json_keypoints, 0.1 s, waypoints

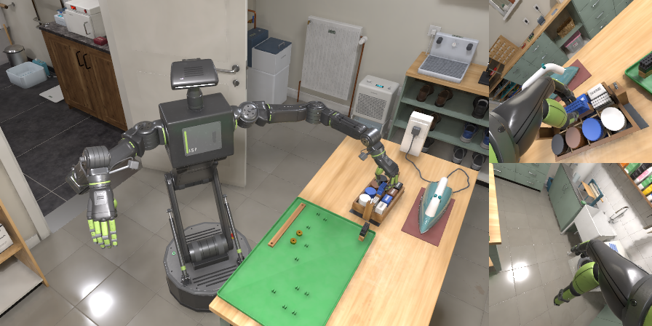R 521 -396 350, 0 0 -100, 99 -16 0, 96, tips 15 -12 123, 21 106 124, 4 106 125, -13 107 122, -28 104 102. L 469 680 129, 1 2 -100, -86 -51 -2, 16, tips 15 -31 124, 24 -62 125, 7 -62 125, -10 -42 56, -22 -41 51. Base. Camera 1384 -305 1256, -72 28 -64, 36 93 0
{"right": {"points": [520.4, -395.7, 470.2, 463.4, -386.4, 350.1, 577.8, -405.5, 350.3], "thumb": [15.0, -12.0, 123.1], "index": [21.1, 105.6, 124.2], "middle": [4.0, 106.3, 125.3], "ring": [-12.5, 106.7, 121.6], "little": [-28.1, 104.4, 102.2]}, "left": {"points": [467.9, 678.2, 249.4, 453.7, 671.1, 129.1, 484.4, 689.3, 129.7], "thumb": [14.9, -31.1, 123.9], "index": [23.6, -61.6, 125.3], "middle": [6.5, -62.1, 125.1], "ring": [-10.4, -42.0, 56.3], "little": [-21.9, -41.4, 51.0]}, "base": [0.0, 0.0, 0.000]}

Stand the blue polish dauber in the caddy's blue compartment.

{"right": {"points": [520.3, -396.3, 470.2, 463.2, -386.9, 350.1, 577.7, -405.9, 350.3], "thumb": [14.9, -12.0, 123.1]}, "left": {"points": [467.1, 678.8, 242.4, 459.0, 675.3, 122.3, 477.5, 686.2, 122.6], "thumb": [15.8, -40.6, 121.4], "index": [23.0, -56.4, 123.8], "middle": [6.3, -57.4, 123.4], "ring": [-10.6, -42.2, 56.0], "little": [-21.5, -41.4, 50.9]}, "base": [0.0, -0.1, 0.000]}
